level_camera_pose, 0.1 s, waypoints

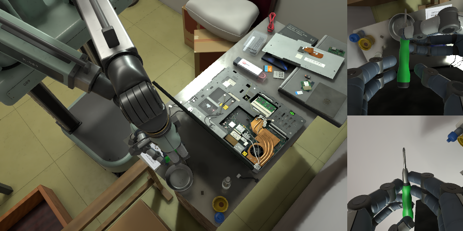R -88 652 228, 52 -3 -85, 57 75 33, 6, tips 0 -11 145, 12 11 147, -12 13 147. L -54 612 243, 15 99 5, -49 3 87, 25, tips 0 22 146, 12 -20 146, -12 -20 147. Camera 828, -8 87 48, 100 10 0
R478663307552497415557575533006t500500500i500500500m500500500 L486653311515599505451503587025t500500500i500500500m500500500

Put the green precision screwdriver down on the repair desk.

R478663307554496416523597510000t500512495i500490496m500489496 L488659311515599505451503587026
